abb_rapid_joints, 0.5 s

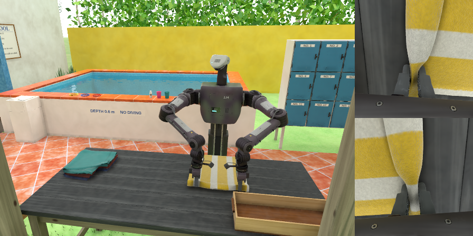R joints 83 26 -109 80 -67 -3 55, 509 -130 27, 0 0 -100, 100 0 0, 14. L joints 83 26 -110 80 -67 -3 55, 508 129 27, 0 0 -100, -100 0 0, 12. Torso joints 765. Base. Camera 1750 -45 898, -93 -15 -34, -16 99 -1
T_ROB_R: MoveAbsJ [82.6,25.9,-108.8,80.3,-67.2,-3.3,54.8], vmax, fine, tool0;
T_ROB_R: g_MoveTo 14.0;
T_ROB_L: MoveAbsJ [83.1,25.6,-109.5,80.4,-66.8,-2.5,55.3], vmax, fine, tool0;
T_ROB_L: g_MoveTo 11.6;
Set_torso [764.8];
Set_base [0.0,0.0,0.0];

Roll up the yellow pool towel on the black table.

T_ROB_R: MoveAbsJ [82.5,25.6,-108.9,79.8,-67.1,-3.2,54.5], vmax, fine, tool0;
T_ROB_R: g_MoveTo 12.1;
T_ROB_L: MoveAbsJ [83.0,25.4,-109.6,79.9,-66.7,-2.4,55.1], vmax, fine, tool0;
T_ROB_L: g_MoveTo 9.8;
Set_base [-0.1,-0.1,0.0];
